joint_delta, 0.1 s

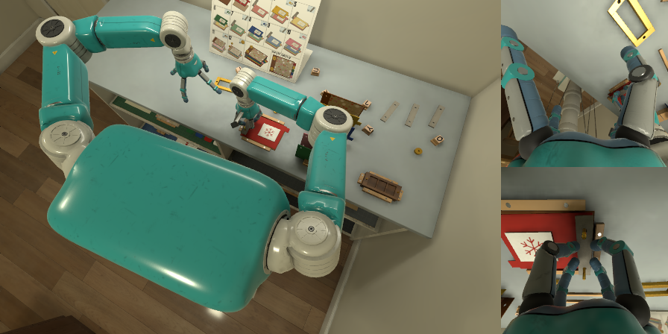R joints 74 12 -74 79 73 -87 40, 421 25 32, -1 -1 -100, 77 63 -1, 25, tips 0 -18 122, 21 0 123, 0 21 123, -20 0 123. L joints 78 60 -69 112 -88 88 63, 426 216 162, 0 0 -100, 100 -9 0, 124, tips 0 69 123, 96 0 109, 0 -69 123, -95 0 110. Torso joints 438. Base. Camera -6 -209 845, 30 18 -94, 38 -92 -6

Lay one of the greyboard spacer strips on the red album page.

R495498497497495505498485t500508496i487500494m500487494r514500493 Lt500500500i500500500m500500500r498500499 B500500500
